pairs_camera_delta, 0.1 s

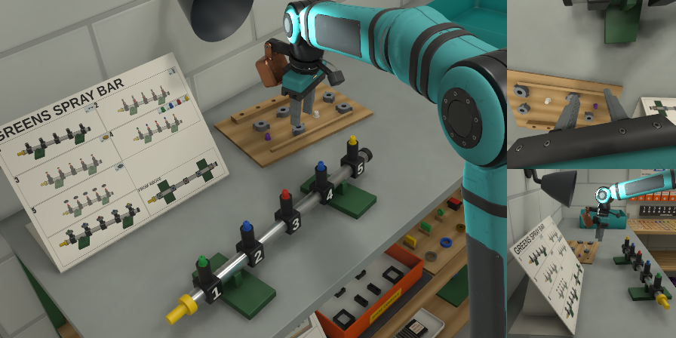R 108 -123 1234, 0 75 67, -56 55 -62, 45. Base. Camera 782, -10 -79 -61

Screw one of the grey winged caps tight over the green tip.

position x=-43 y=-10 z=+64 rotation rx=+0.8 ry=-17.9 rz=-7.1 | base forward=+0 left=+0 turn_left=+0.0
